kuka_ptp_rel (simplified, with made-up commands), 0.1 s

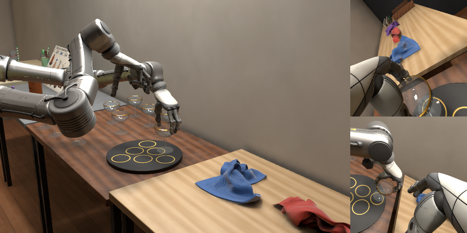R joints 65 66 -33 131 69 -102 69, 586 -243 340, 0 0 -100, 100 0 0, 104, tips 9 -10 133, 26 112 135, 6 113 135, -11 43 71. L joints 79 5 -44 53 69 -70 -16, 749 -170 159, -1 1 -100, -34 94 1, 77, tips 11 -2 134, 26 -95 136, 7 -95 135, -11 -46 60. Torso joints 641. Base. Camera 217 -1542 696, 36 88 -32, 92 -38 0

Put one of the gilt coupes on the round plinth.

R: PTP_REL {A1 -0.05, A2 0.05, A3 0.04, A4 0.02, A5 0.01, A6 0.04, A7 -0.02}
L: PTP_REL {A1 -0.07, A2 -0.12, A3 -0.05, A4 -0.19, A5 -0.06, A6 0.15, A7 -0.12}
L: GRIP(62.0)
